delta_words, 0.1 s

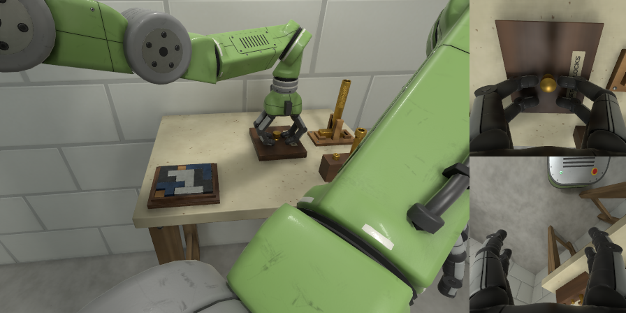R 196 277 203, 0 100 0, -76 0 65, 126, tips 18 -74 147, 18 74 147, -18 74 147, -18 -74 147. L 121 364 582, 0 100 0, 99 0 13, 25, tips 18 21 131, 18 -21 131, -18 -21 130, -18 21 131. Base. Camera 383, 0 58 81, 100 0 0

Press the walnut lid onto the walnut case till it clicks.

R right 0 L right 0 close 6t500498500i500505500m500505500r500495500 B500500500
